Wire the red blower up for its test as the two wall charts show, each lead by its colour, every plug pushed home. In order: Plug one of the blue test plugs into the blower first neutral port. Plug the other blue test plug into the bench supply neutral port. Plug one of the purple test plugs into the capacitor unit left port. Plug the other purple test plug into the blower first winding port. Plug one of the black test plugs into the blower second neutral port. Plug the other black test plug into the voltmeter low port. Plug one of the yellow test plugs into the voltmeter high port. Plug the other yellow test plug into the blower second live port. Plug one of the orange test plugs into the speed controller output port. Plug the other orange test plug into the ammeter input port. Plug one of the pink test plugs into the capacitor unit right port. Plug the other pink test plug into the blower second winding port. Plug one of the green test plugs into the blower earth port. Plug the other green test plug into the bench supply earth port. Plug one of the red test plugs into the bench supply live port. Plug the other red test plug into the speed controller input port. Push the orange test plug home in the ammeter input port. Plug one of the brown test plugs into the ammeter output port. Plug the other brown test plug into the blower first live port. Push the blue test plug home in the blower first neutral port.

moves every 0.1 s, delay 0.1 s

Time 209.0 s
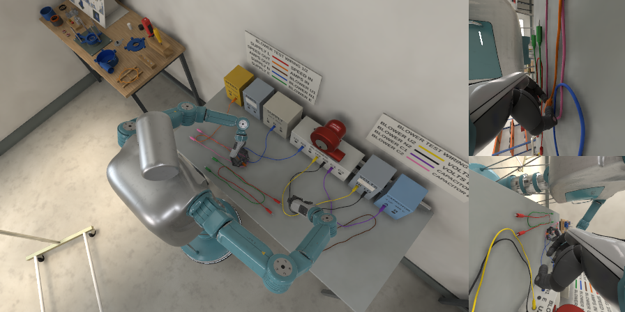C565 R542805331521577561405500532013t517527606i518566608m507544574e510734255 L477838390542572445579500561002t517467607i518442609m506457574e412779435

Lt502486493i503513492m500500497
Lt502482490i503517489
Li504517489m500500497
Lt502484491i504516490m500500497
Lt501488494i502513493m500500497
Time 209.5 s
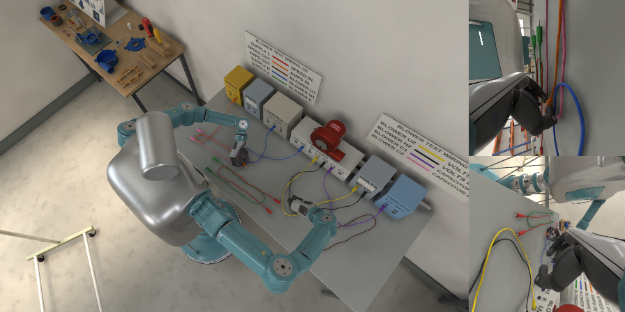C565 R542805331521577561405500532013t517527606i518566608m507544574e510734255 L477838390542572445579500562002t518466607i518443608m507457570e412779435

Lt501492495i502509495m500500497
Lt501491495i501510495m500500497
Lt501490495i499511494m500500497
Lt501488494i501512493m500500497
Lt501490495i502511494m500500497
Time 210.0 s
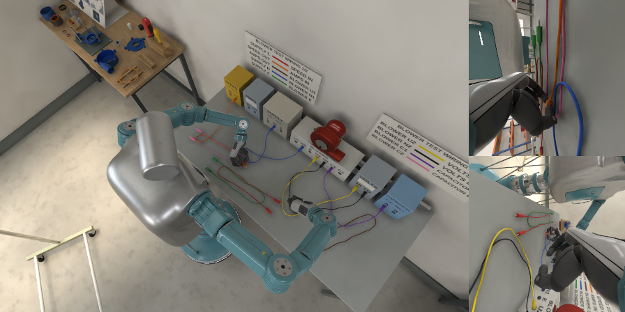C565 R542805331521577561405500532013t517527606i518566608m507544574e510734255 L477838390542572445579500562002t518466607i519443609m507457566e412779435

Lt501489494i501511493m500499498
L500493500t501491495i501510494
L500482500m500499499
L500468503500495500500m500499499
L500458507501487501500
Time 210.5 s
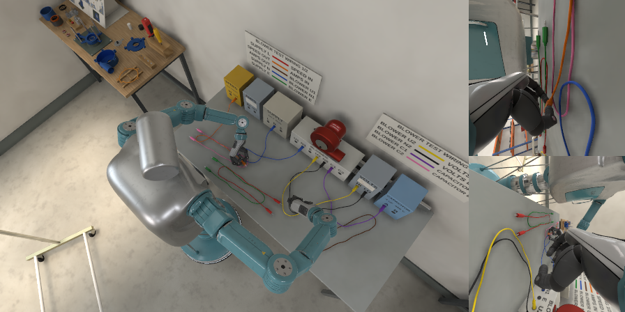C565 R542805331521577561405500532013t517527606i518566608m507544574e510734255 L477831390544573447577500564002t517466607i519443609m507455563e410776439

L498462519501479501500t501490495e470483534
L496474533501475501500t501488494i501512493
L494486541501473502500t502486493i502514492
L495492542501472502500t502487493i502513492
L495494540501472502500t501491495i502510494
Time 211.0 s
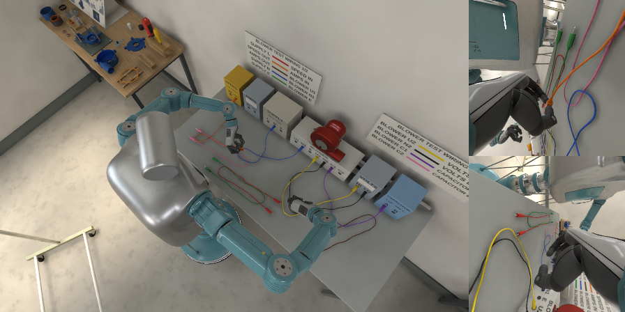C565 R542805331521577561405500532013t517527606i518566608m507544574e510734255 L476819405559575469547500589002t517467607i518443609m507455562e395770451

L495496539500472502500e464490517
L495498538500472502500
L496500538500472502500
L496501538500472502500
L495503538500472502500
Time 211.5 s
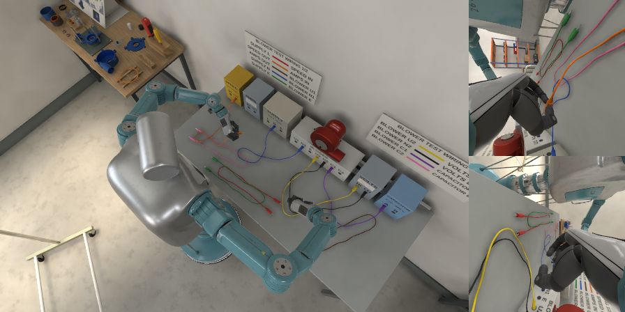C565 R542805331521577561405500532013t517527606i518566608m507544574e510734255 L473818427563578502497500600003t518467607i518443609m507455562e377766459

L495503539500472502500
L496504541500472503500e484485505
L502507542500472503500e494487504
L511513543499473502500t500490494i502511493e506494501
L519517538499477501500t501488493i503512492
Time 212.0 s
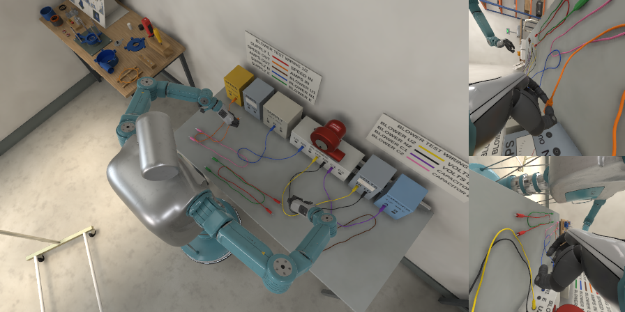C565 R542805331521577561405500532013t517527606i518566608m507544574e510734255 L471820449551580531448499586003t518467607i518443609m507455562e368760461

L525516532500483501500t501486492i503514491
L523512523500490501500t501484491i503516490
L519507517t502483490i504517488
L512503511t502481489i504518487
Lt502485492i502515490
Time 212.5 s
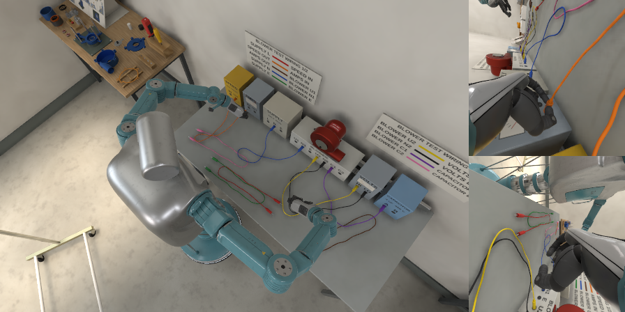C565 R542805331521577561405500532013t517527606i518566608m507544574e510734255 L481827464542581540431499573002t517467607i519443609m507455562e379763459

Lt501489494i502511493m500499499
Lt501491495i502510494
hold
Lm500501501
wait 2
L500499501497497502500
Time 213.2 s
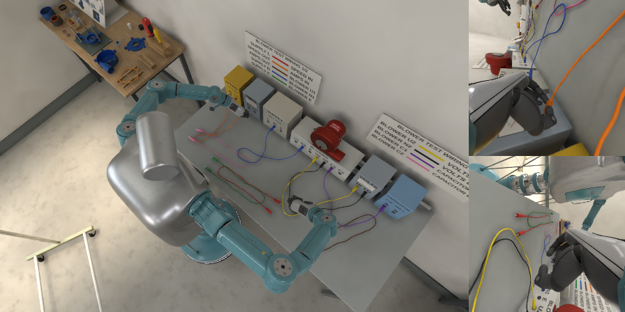C565 R542805331521577561405500532013t517527606i518566608m507544574e510734255 L481827464542581540431499573003t517467607i518443609m507455562e379763459

L500498502495494504500
L502498503496495503500
L503500504
L505500505500500500500
L505499505500501500500
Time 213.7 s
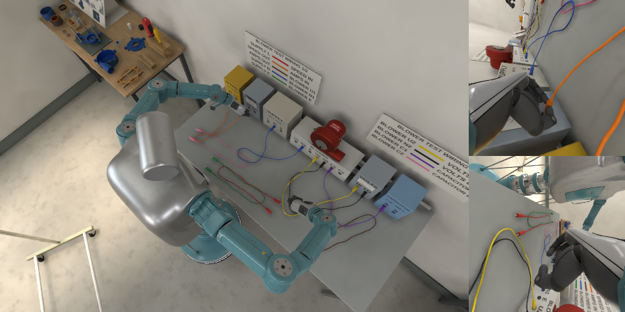C565 R542805331521577561405500532013t517527606i518566608m507544574e510734255 L482826465537585539427501569002t517467607i518443609m507455563e380763459

L503499504500501500500t501489494i502512493
Lt501487493i503513492
L501500503t501485492i503515490
Lt501483491i503516489
Lt501482489i504518487
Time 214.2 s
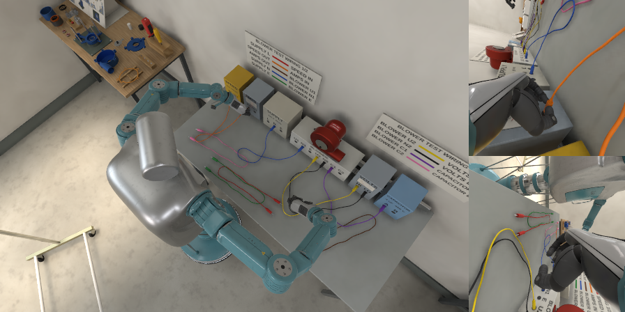C565 R542805331521577561405500532013t517527606i518566608m507544574e510734255 L483826466537585538428500570002t517467607i518443609m507455563e382763459

Lt501481489
hold
hold
L504500506501501500500
L507499509501502500500
